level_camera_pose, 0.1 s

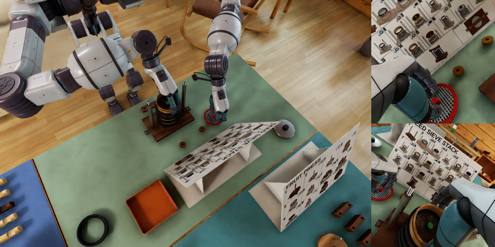R -39 755 505, 0 100 0, 54 0 -84, 92, tips 21 2 153, 34 115 154, 9 116 154. L 190 906 525, 0 100 0, -39 0 92, 23, tips 21 -36 153, 33 -80 154, 9 -80 154. Base. Camera 937, 4 89 46, 100 -5 0
R490689376500600500554500416092t500500500i500500500m500500500 L548726381500600500461500592023t500500500i500500500m500500500 B500500500

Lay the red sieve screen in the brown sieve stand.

R490690376500600500554500416077t501516501i499492501m500494500 L548727381500600500461500592017t500497500i500504500m500505500
